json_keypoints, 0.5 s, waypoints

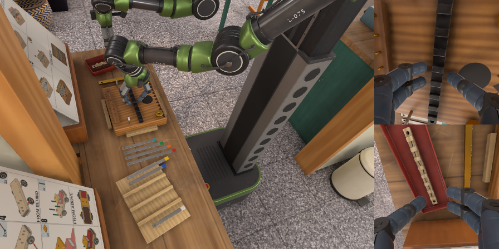R 527 -345 147, 0 0 -100, -1 100 0, 28, tips 0 -23 145, 12 22 147, -12 22 147. L 491 -85 62, 15 0 -99, -99 -1 -15, 28, tips 0 23 145, 12 -22 147, -12 -22 146. Base. Camera 618 556 808, -30 -51 -81, -92 36 12
{"right": {"points": [526.8, -344.8, 266.6, 526.8, -368.6, 146.6, 526.4, -320.6, 146.7], "thumb": [0.0, -23.3, 145.2], "index": [11.5, 21.9, 146.7], "middle": [-11.5, 21.6, 146.7]}, "left": {"points": [473.2, -85.2, 180.3, 467.9, -85.4, 58.1, 515.0, -84.7, 65.3], "thumb": [0.0, 23.1, 144.8], "index": [11.5, -21.7, 146.6], "middle": [-11.5, -21.6, 146.4]}, "base": [0.0, 0.0, 0.000]}

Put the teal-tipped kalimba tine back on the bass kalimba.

{"right": {"points": [526.8, -344.8, 266.6, 526.8, -368.8, 146.6, 526.3, -320.7, 146.6], "thumb": [0.0, -23.0, 146.0], "index": [11.5, 22.0, 146.7], "middle": [-11.5, 21.7, 146.7]}, "left": {"points": [475.8, -78.2, 203.6, 468.2, -79.0, 81.3, 517.3, -74.5, 88.3], "thumb": [0.0, 24.4, 145.6], "index": [11.5, -21.9, 146.5], "middle": [-11.5, -21.1, 146.3]}, "base": [0.0, -0.1, 0.000]}
